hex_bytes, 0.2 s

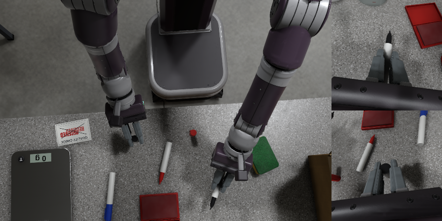R -81 893 62, 20 69 -69, -97 5 -24, 17. L 146 912 -61, -23 69 -69, -95 1 33, 15. Camera 968, 0 99 16, 100 0 0

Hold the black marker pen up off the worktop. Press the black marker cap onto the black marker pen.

8BF8027E384C76E96EFFF89E8487337A08618B3FEF
